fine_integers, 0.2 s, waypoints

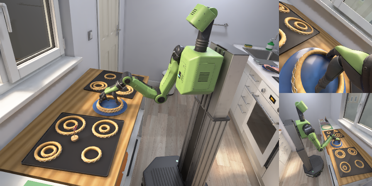R 522 -206 36, 5 0 -100, 98 -19 5, 96, tips 15 -13 123, 21 106 124, 4 104 125, -12 58 118. Base. Camera 537 918 758, -17 -85 -49, -99 15 7
52220,-20641,3580,24011,19737,665,9600,1541,-1266,12286,2082,10576,12404,369,10376,12482,-1213,5844,11759,0,0,0

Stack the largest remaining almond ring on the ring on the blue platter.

52210,-20653,3766,24008,19766,658,9600,1545,-727,12458,2086,10504,12434,353,10310,12506,-1285,10401,12138,0,0,-1
